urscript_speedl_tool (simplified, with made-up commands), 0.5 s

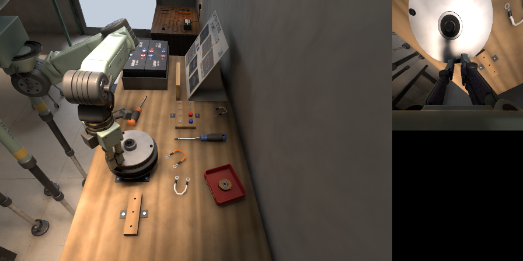R -204 517 358, 0 100 0, 79 0 -62, 14. Camera 636, 5 73 68, 100 -7 0

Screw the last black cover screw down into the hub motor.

speedl(in_tool([0.001, 0.005, 0.000, 0.00, 0.00, -0.70]), a=5)
rq_move(225)
